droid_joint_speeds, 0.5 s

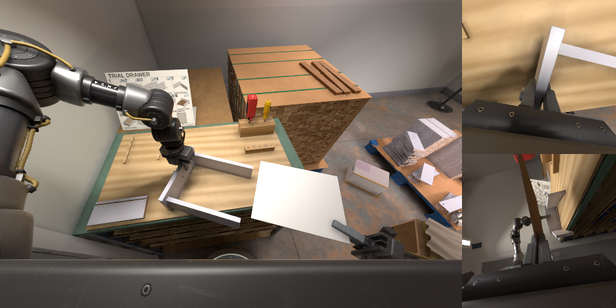R joints -22 89 -72 133 48 38 120, 233 -298 1044, 59 81 0, 0 0 -100, 3. L joints 105 24 -125 112 -58 2 -22, 478 196 976, 0 0 -100, -28 -96 0, 16. Torso joints 825. Base. Head 0 52. Camera 125 -1 1514, 61 0 -79, 0 -100 0

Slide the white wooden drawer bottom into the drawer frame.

[0.06, -0.31, 0.06, -0.42, -0.07, 0.09, 0.12, 1.00, 0.00, 0.00, 0.00, 0.00, 0.00, 0.00, 0.00, 1.00, 0.000, 0.000, 0.000, 0.000, 0.00, 0.00]
